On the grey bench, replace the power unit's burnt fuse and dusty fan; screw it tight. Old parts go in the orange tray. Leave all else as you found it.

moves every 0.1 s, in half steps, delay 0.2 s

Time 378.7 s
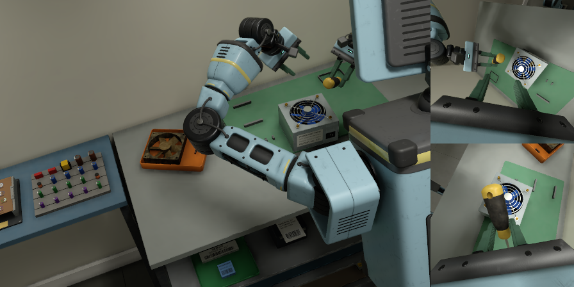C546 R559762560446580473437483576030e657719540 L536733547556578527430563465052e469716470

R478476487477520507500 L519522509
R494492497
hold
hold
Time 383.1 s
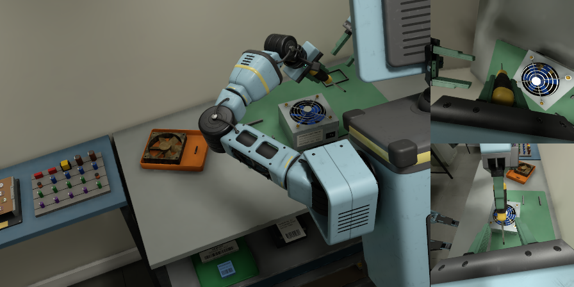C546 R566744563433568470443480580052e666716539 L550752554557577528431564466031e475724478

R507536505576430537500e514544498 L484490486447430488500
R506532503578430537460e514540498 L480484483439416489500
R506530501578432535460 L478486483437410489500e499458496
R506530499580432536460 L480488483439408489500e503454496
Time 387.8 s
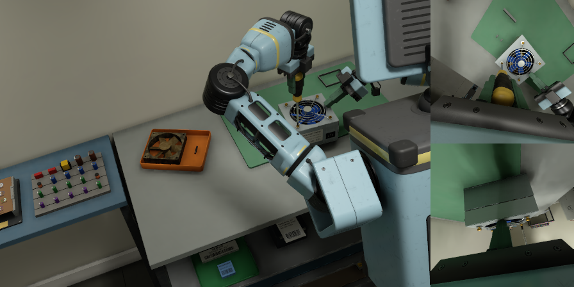C546 R555784558422559481524500403000e666756532 L529747537500600500576500565031e482690476

R502516502 L504504503500618500500
L502504500500618500500e497516506
L502504500500618500500
L502504498500618500500
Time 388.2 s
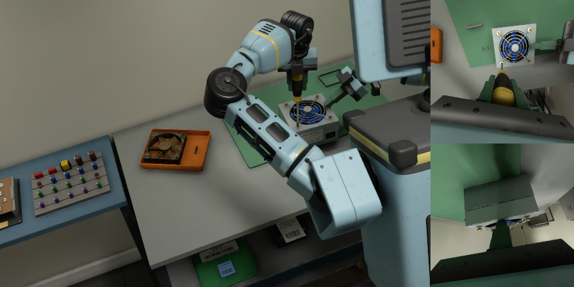C546 R555784558421559481524500403000e666756533 L530747537500600500598500482031e481694478

L502504498500618500500e495516503
L500504498500618500500
L500504498500618500500
L498504498500616500500e497514504
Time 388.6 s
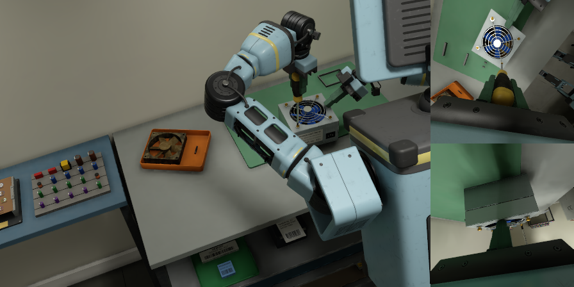C546 R556784558422559481524500403000e666755532 L530747536500600500548500412031e480697478

L498504498500618500500
L498504498500618500500
L496504497500618500500e496510499
L496504499500618500500
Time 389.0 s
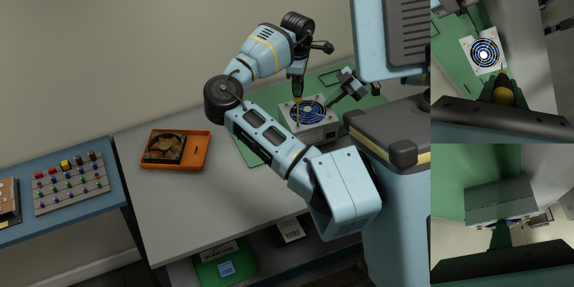C546 R556784558421559481524500403000e666756532 L530747536500600500462500407031e479701479

L496504499500618500500
R500516498 L496504501500618500500
L496504501500610500500e496510499
L496504501500568500500
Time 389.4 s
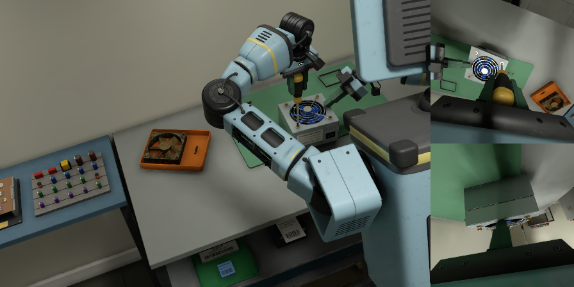C546 R555784558421559481524500403000e666755532 L529748535500600500404500470031e478703479

L498504502500526500500
L500504502
hold
hold
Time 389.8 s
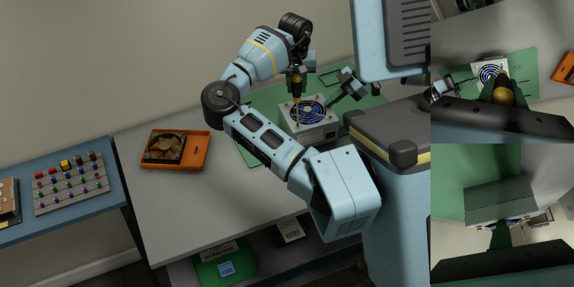C546 R555784558421559481524500403000e666756532 L529748535500600501401500512031e478705478

L500498502
L500494502498490500500
L502494500498450500500
L504496501500408500500
L506500503500388500500
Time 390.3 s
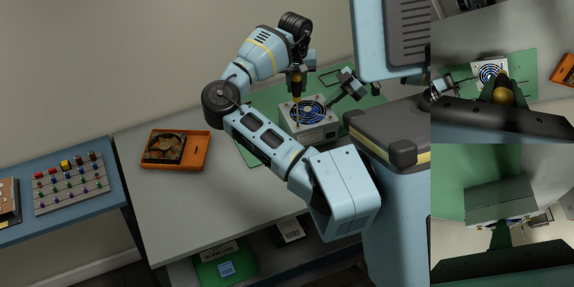C546 R555784558421559481524500403000e666756532 L529747535500600500400500496031e478704479

L504500503500382500500e504482499
L503500505498382500500
L501498504500382500500
L501500506500382500500e504484499
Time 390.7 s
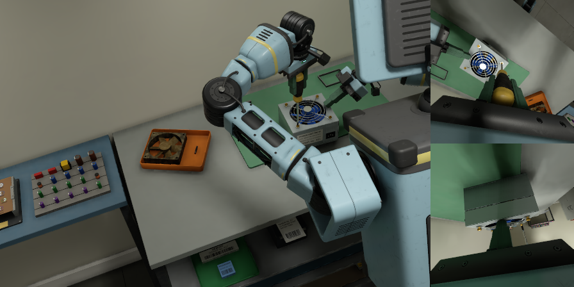C546 R555784558421559481524500403000e666756532 L530747535500600500430500429031e479702479

L501500506500382498500
L501500506500382498500
L499500504500384500500e506484499
L497500504498382500500
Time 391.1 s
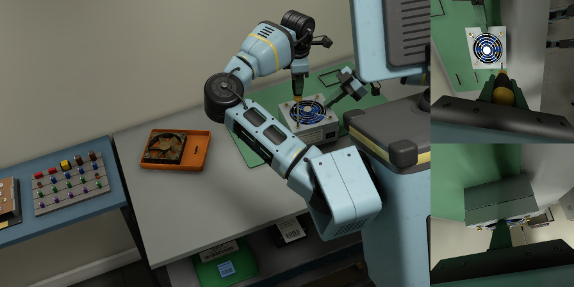C546 R555784558422559481524500403000e666755532 L530747536500600500510500401031e480699478

L497500506500382500500
L495500505500382500500e503482494
L495500503500382500500
L495500503500382500500
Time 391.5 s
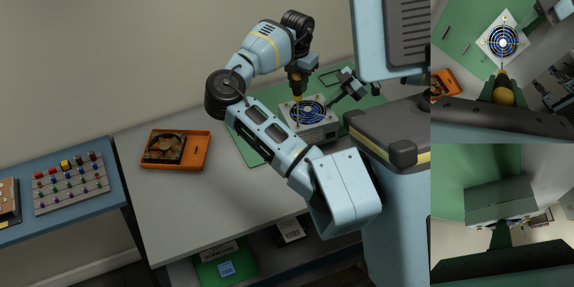C546 R555784558421559481524500403000e666756532 L530747537500600500583500445031e481696478

L496502501498382500500e505478493
L496500501500382498500
L496498499500382500500
L496498499498382500500
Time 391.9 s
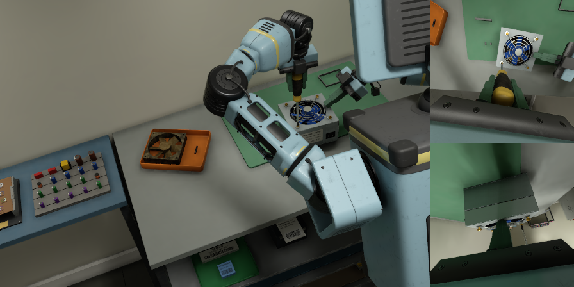C546 R555784558421559481524500403000e666756532 L529747537500600500592500540031e482691476

L496500499498382500500
L498500498500382500500e507474491
L498502498500390500500
L500504500500432500500
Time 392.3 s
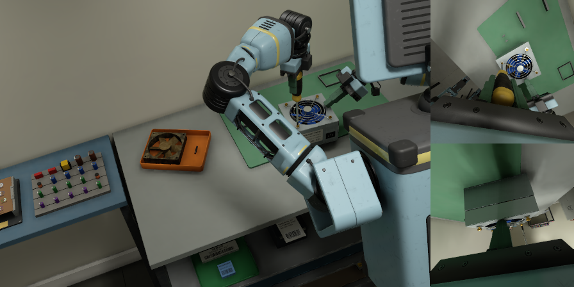C546 R555784558421559481524500403000e666755532 L528747536500600500527500596031e483686475

L500510500498484500500
L500508502500546500500
L499506504500594500500
L501506504500614500500e495520507
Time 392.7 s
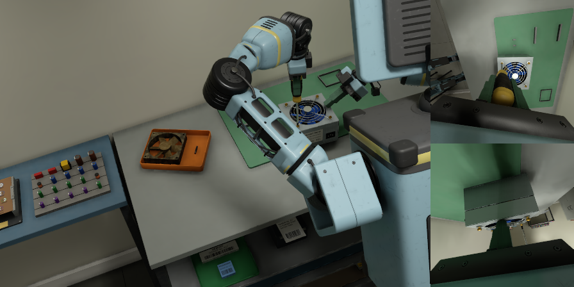C546 R555784558421559481524500403000e666755532 L528747536500600500503500600031e483685474

L501506504500618500500
L501506504500620500500
L501506504498620500500
L502506502498618500500e499516508
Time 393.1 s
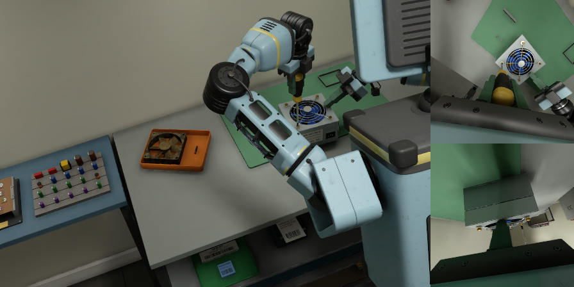C546 R555784558421559481524500403000e666756532 L529748537500600501583500556031e482690476

L502506500500618500500
L502506500500620500500
L502504500500620500500
L502506500500620500500
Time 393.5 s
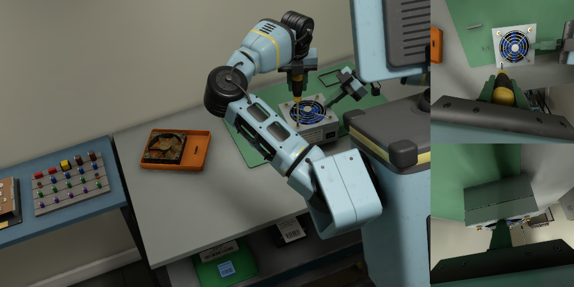C546 R555784558421559481524500403000e666756532 L530748537500600500598500482031e481693477

L500506498500620500500e496512501
L500504498500618500500
L500504498500620500500
L498504498500620500500
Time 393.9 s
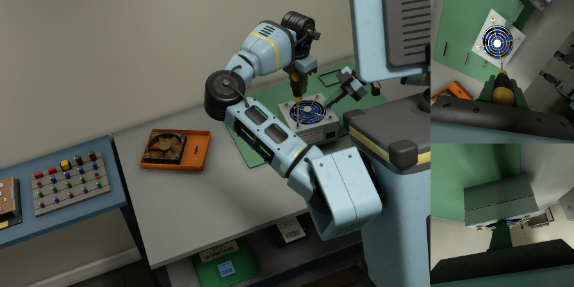C546 R555784558422559481524500403000e666755532 L530748536500600500548500412031e480697478

L498504498500620500500
L496504497500618500500e494514499
L496504497500618500500
L496504499500618500500
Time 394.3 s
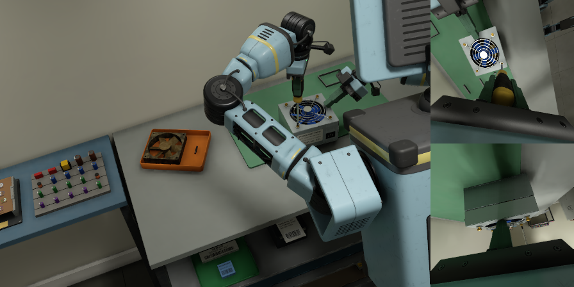C546 R555784558421559481524500403000e666755532 L530748535500600500452500412031e479701479

L496504499500618500500e496510499
L496504501500618500500
L496504501500610500500
L496504501498570500500
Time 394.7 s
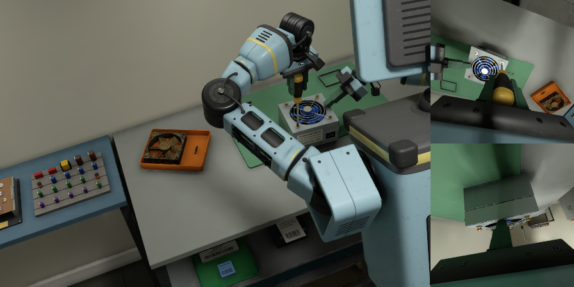C546 R555784558421559481524500403000e666755532 L529748535500600501405500470031e478703478

L498504502498526500500
hold
hold
L500500500
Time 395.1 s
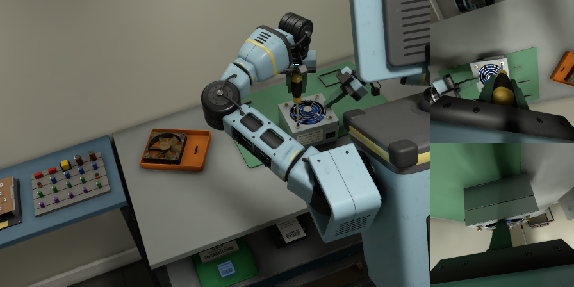C546 R555784558421559481524500403000e666755532 L529748535500600500401500512031e478705479

L500494500500492500500
L502494500498452500500
L504496503498408500500e504482499
L504500503500386500500
L504498503500382500500
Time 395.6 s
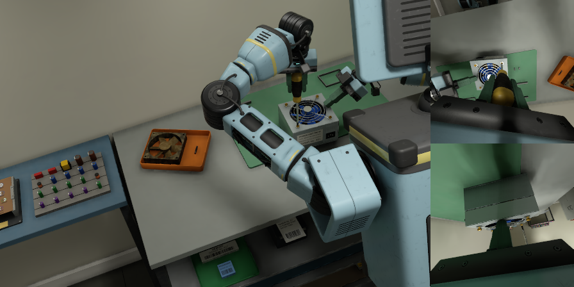C546 R555784558421559481524500403000e666755532 L529747535500600500400500497031e478704479

L501500504500382498500
L501500506500384498500e504482499
L501500506500382500500
L501500504500382500500
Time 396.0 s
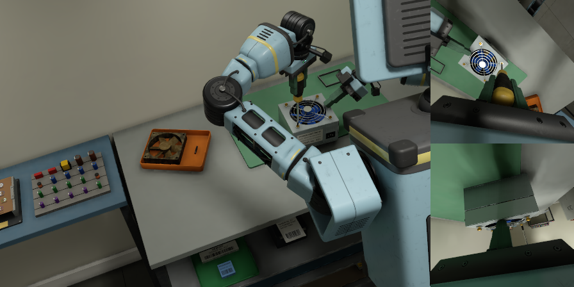C546 R555784558421559481524500403000e666756532 L530747535500600500438500422031e479701479

L501500504500384500500
L499500506498384498500e506484499
L497500506498382498500
L497500506500382500500
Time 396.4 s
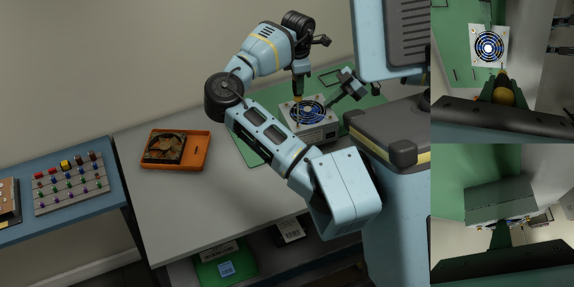C546 R555784558421559481524500403000e666756532 L530747536500600500521501402031e480698478

L497500504500382500500
L495500503500382500500e503482494
L495500503500382500500
L495500503498382500500e507478495
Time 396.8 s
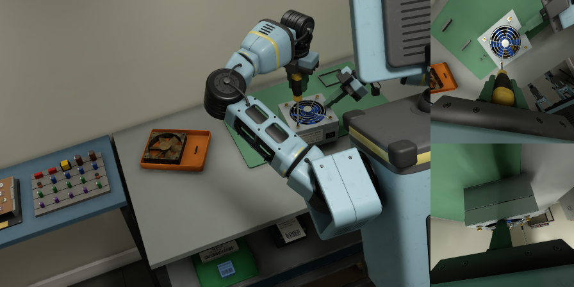C546 R555784558421559481524500403000e666756532 L530747537500600500594500465031e481694477

L496502501498384500500
L496498499500384500500
L496498497500382500500
L494500497498382500500e505476491
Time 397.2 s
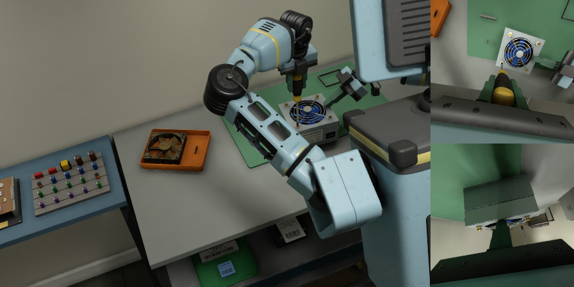C546 R555784558421559481524500403000e666756532 L529747537500600500592500540031e482691477

L498500498498382500500
L500500500500390500500
L500508500500432500500
L498510500500484500500
